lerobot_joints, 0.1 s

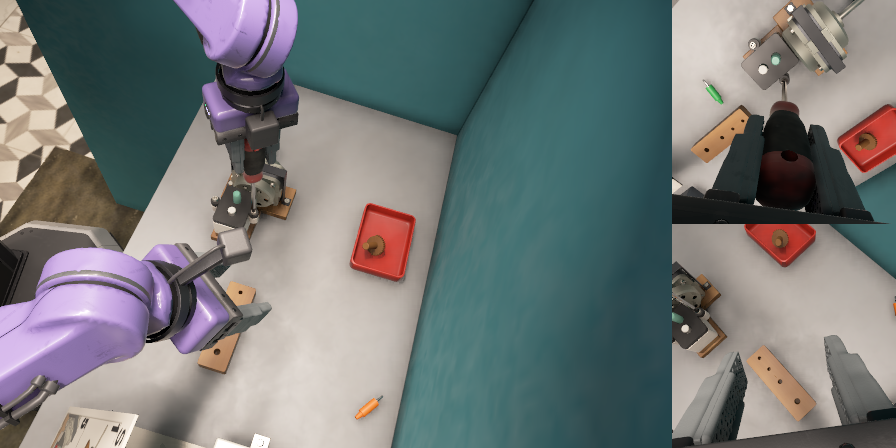R joints 105 61 85 101 81 72 -24, 591 -209 227, 42 41 -81, 70 -72 0, 60. L joints 120 -7 54 48 -9 -103 12, 583 -29 230, 0 0 -100, 89 46 0, 32. Torso joints 748. Camera 640 -404 788, 9 46 -88, 99 6 13
{"right_j1.pos": 104.6, "right_j2.pos": 61.0, "right_j3.pos": 85.3, "right_j4.pos": 101.0, "right_j5.pos": 81.1, "right_j6.pos": 71.6, "right_j7.pos": -24.4, "right_grip.pos": 64, "left_j1.pos": 120.4, "left_j2.pos": -7.3, "left_j3.pos": 53.9, "left_j4.pos": 48.0, "left_j5.pos": -9.4, "left_j6.pos": -102.8, "left_j7.pos": 12.4, "left_grip.pos": 34, "t1.pos": 748.4}

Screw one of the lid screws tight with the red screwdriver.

{"right_j1.pos": 104.6, "right_j2.pos": 60.9, "right_j3.pos": 85.3, "right_j4.pos": 100.9, "right_j5.pos": 81.1, "right_j6.pos": 71.6, "right_j7.pos": -24.4, "right_grip.pos": 64, "left_j1.pos": 116.6, "left_j2.pos": -5.0, "left_j3.pos": 62.1, "left_j4.pos": 47.9, "left_j5.pos": -16.4, "left_j6.pos": -106.7, "left_j7.pos": -18.4, "left_grip.pos": 1, "t1.pos": 748.4}
